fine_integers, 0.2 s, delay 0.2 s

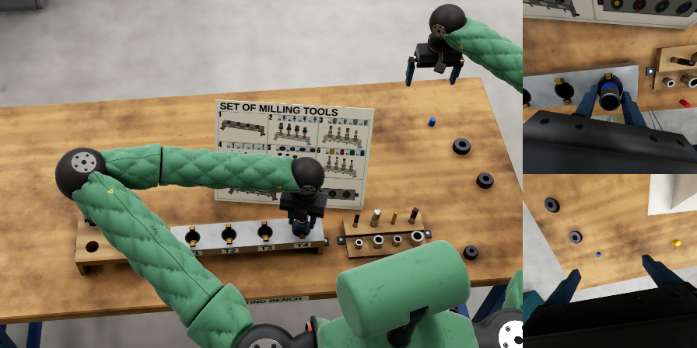R 851 -252 1061, 0 0 -100, 0 100 0, 110. L 509 122 920, 0 0 -100, -30 -95 0, 43. Base. Camera -387 272 2426, 57 -3 -82, -5 -100 0
85089,-25209,106139,-11,-31402,13,11000,50874,12199,92003,31033,-4720,46,4260,0,0,0

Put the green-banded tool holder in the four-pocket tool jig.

85136,-25207,106086,-12,-31409,16,11000,50914,12206,93376,31043,-4716,35,4540,2,-1,2
